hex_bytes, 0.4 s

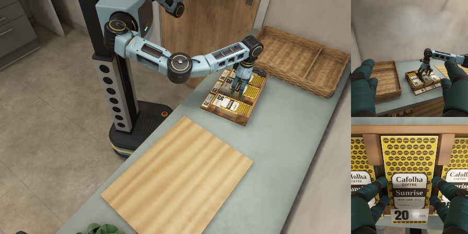R 298 799 802, 0 100 0, -49 0 -87, 70, tips 19 -43 131, 19 44 131, -19 43 131, -19 -43 131. L 158 460 1256, 59 7 -80, -80 -5 -60, 112, tips 19 66 131, 19 -66 131, -19 -66 131, -19 66 131. Base. Camera 1687, 0 79 62, 100 0 0

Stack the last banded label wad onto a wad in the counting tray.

8008008008008008001CE8006477EE8009C280D8009D581480063B80D800800800800800800000800800800800800800800800800800800800800800800
